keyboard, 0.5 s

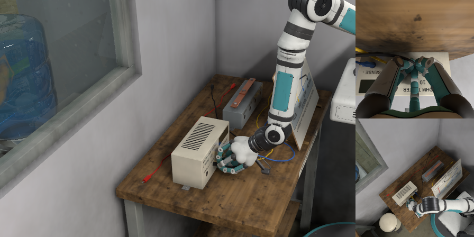R 102 1020 1399, -67 68 31, -75 -60 -30, 6, tips 0 -13 147, 12 -3 146, 7 6 146, -6 8 143, -8 -5 144. Base. Camera 1069, -2 51 86, 100 5 0

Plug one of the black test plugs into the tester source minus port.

> d3 r4 s2 z40 thumb 0 -39 12 index 41 -13 19 middle 26 37 19 ring -22 30 18 little -39 -13 18 B 0 0 0.1
